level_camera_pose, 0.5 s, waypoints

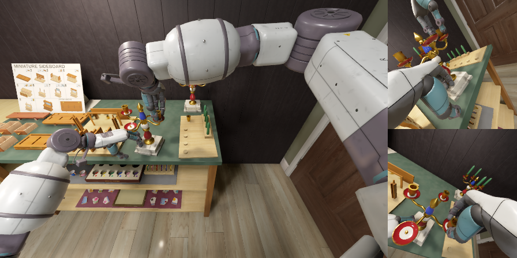R -150 331 503, 1 100 0, 13 0 99, 20, tips 20 37 153, 34 76 155, 9 77 155. L -295 514 471, 26 93 26, -68 36 -63, 61, tips 22 -17 153, 30 -99 155, 6 -99 154. Base. Head -24 40. Camera 556, 0 63 77, 100 0 0
R462583376501600500513500599020t500500500i500500500m500500500 L426628368526593526432536437061t500500500i500500500m500500500 B500500500 E500500

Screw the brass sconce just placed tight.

R463583377500600500428500569024t500499500i500504500m500504499 L426632368524595522431532435058t500501500m500507502
